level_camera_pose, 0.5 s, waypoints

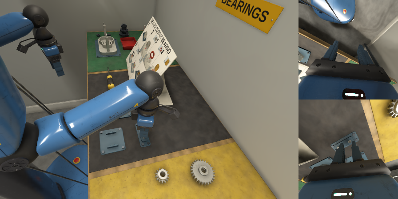R 23 483 311, 0 100 0, -6 0 -100, 24. L -386 439 588, 0 100 0, -65 0 76, 60. Base. Camera 537, 6 71 70, 100 -9 0
R506621328500600500494500400024 L404610397500600500435500576060 B500500500

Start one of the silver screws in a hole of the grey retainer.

R506622327500600500494500400024
